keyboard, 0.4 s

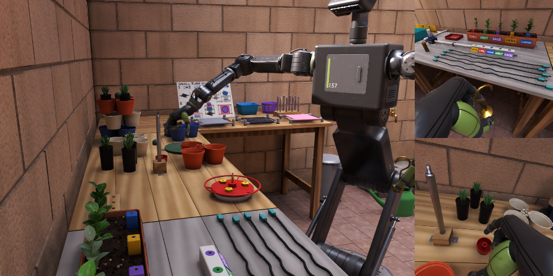R -138 338 1514, -8 89 -44, -100 -5 8, 53, tips 15 0 124, 15 93 126, 6 44 74, -10 40 66, -21 39 60. L 485 327 843, -45 83 33, 60 0 80, 10, tips 16 -29 124, 15 -63 125, 7 -45 63, -10 -43 56, -22 -42 51. Base. Camera 469, 0 23 97, 100 0 0

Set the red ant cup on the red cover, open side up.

R> a45 f25 w30 k5 e14 l1 L> x10
